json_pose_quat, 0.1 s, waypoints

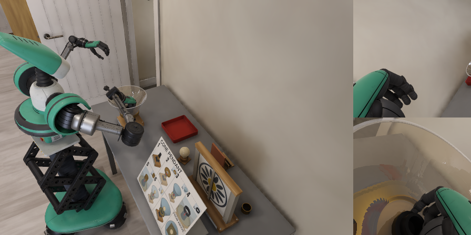R 434 -80 114, -1 2 -100, 100 4 -1, 33, tips 16 14 124, 16 78 125, 6 45 63, -10 42 56, -22 42 51. L 508 264 338, 37 -51 -77, -45 63 -63, 35, tips 15 -22 124, 21 -72 125, 4 -72 125, -12 -72 121, -28 -75 109. Base. Camera -212 -1158 1141, 53 53 -66, 72 -70 2
{"right": {"position": [0.434, -0.080, 0.114], "rotation": [0.009, -0.693, -0.721, -0.005], "gripper": 0.033, "thumb": [0.016, 0.014, 0.124], "index": [0.016, 0.078, 0.125], "middle": [0.006, 0.045, 0.063], "ring": [-0.010, 0.042, 0.056], "little": [-0.022, 0.042, 0.051]}, "left": {"position": [0.508, 0.264, 0.338], "rotation": [0.102, -0.287, 0.897, -0.320], "gripper": 0.035, "thumb": [0.015, -0.022, 0.124], "index": [0.021, -0.072, 0.125], "middle": [0.004, -0.072, 0.125], "ring": [-0.012, -0.072, 0.121], "little": [-0.028, -0.075, 0.109]}, "base": [0.000, 0.000, 0.000]}

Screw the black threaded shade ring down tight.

{"right": {"position": [0.433, -0.080, 0.113], "rotation": [0.001, -0.821, -0.570, 0.000], "gripper": 0.032, "thumb": [0.015, 0.013, 0.124], "index": [0.016, 0.079, 0.125], "middle": [0.006, 0.044, 0.064], "ring": [-0.010, 0.041, 0.057], "little": [-0.021, 0.041, 0.052]}, "left": {"position": [0.507, 0.263, 0.338], "rotation": [0.103, -0.287, 0.898, -0.318], "thumb": [0.015, -0.021, 0.124], "middle": [0.003, -0.072, 0.125]}, "base": [0.000, -0.001, 0.000]}
